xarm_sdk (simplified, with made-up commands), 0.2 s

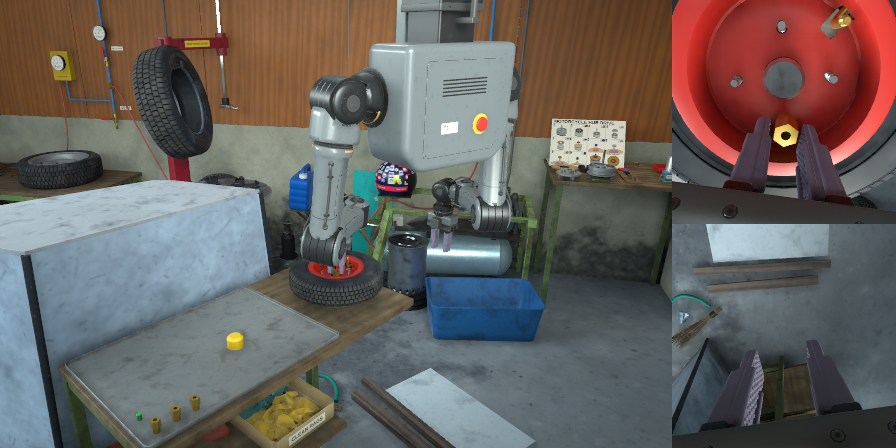R 299 -340 112, 1 0 -100, -98 -18 -1, 40. L 318 82 130, 0 0 -100, -67 -74 0, 26. Base. Camera -940 876 837, 79 -50 -35, -54 -84 -1
right.set_servo_cartesian([299.4, -340.2, 112.4, -179.6, -0.2, -79.9])
right.set_gripper_position(366)
left.set_servo_cartesian([317.7, 81.9, 129.6, -179.9, 0.1, -42.4])
left.set_gripper_position(237)
base.move(0.0, 0.0, 0.0)

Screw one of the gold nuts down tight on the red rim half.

right.set_servo_cartesian([299.1, -340.4, 112.1, -179.6, -0.2, -79.9])
left.set_servo_cartesian([316.4, 81.0, 120.2, -179.8, -0.2, -41.9])
left.set_gripper_position(232)
base.move(0.1, 0.1, 0.0)
